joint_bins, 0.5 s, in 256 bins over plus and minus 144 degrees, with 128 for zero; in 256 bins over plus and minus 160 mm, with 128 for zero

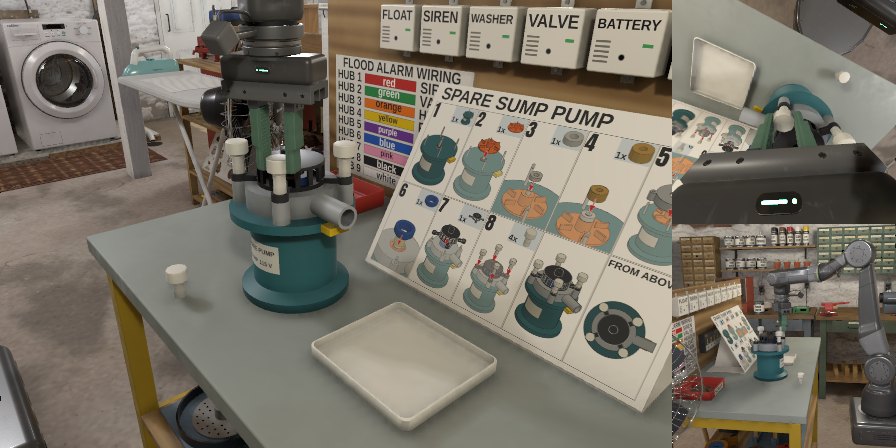R joints 15 19 77 0 84 136, 474 -181 212, 0 0 -100, -48 88 0, 28. Torso joints 382. Base. Camera 156 -691 396, 57 72 -41, 78 -62 -1

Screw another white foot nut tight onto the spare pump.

128 128 128 128 128 150 100 128 128 128 128
